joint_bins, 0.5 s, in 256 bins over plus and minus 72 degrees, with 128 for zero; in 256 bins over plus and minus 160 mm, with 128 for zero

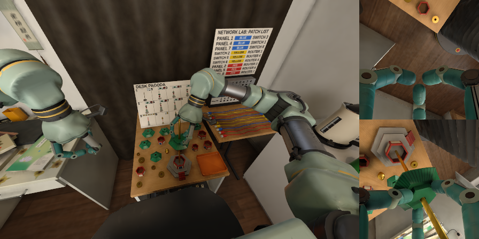R joints 85 41 -74 108 -101 104 96, 423 -105 229, -22 40 -89, -45 77 45, 36, tips 0 -18 133, 25 14 148, -29 14 148. L joints 108 47 -86 122 -112 121 -85, 392 205 287, 0 0 -100, -50 -87 0, 11, tips 0 14 132, 12 -7 132, -12 -7 132. Torso joints 330. Base. Camera 108 -20 613, 73 -18 -66, -24 -97 0

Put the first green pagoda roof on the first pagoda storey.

108 128 121 125 117 111 125 39 128 128 128 128 128 128 128 128 128 128 128 128 128 128 128 128 20 128 128 128 128 128 128 128 128 128 128 128 128 128
